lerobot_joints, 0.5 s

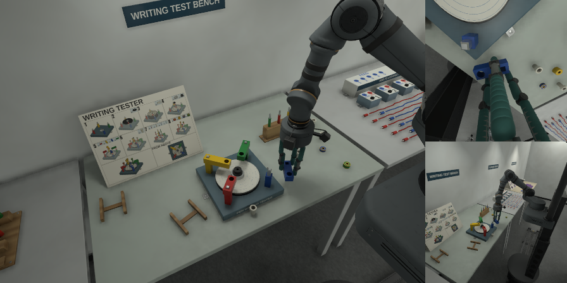R joints 36 -69 48 121 -4 12 -60, 451 81 89, 0 0 -100, 100 2 0, 41. Torso joints 866. Base. Camera -19 559 786, 70 -28 -66, -43 -90 -7
{"j1.pos": 35.6, "j2.pos": -68.9, "j3.pos": 48.4, "j4.pos": 121.2, "j5.pos": -3.6, "j6.pos": 12.1, "j7.pos": -60.2, "grip.pos": 32, "t1.pos": 865.5, "forward.pos": 0.0, "left.pos": 0.0, "turn_left.pos": 0.0}

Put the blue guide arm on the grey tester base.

{"j1.pos": 32.6, "j2.pos": -66.2, "j3.pos": 37.5, "j4.pos": 123.2, "j5.pos": -5.6, "j6.pos": 22.7, "j7.pos": -23.9, "grip.pos": 27, "t1.pos": 865.5, "forward.pos": 0.0, "left.pos": -0.1, "turn_left.pos": 0.0}
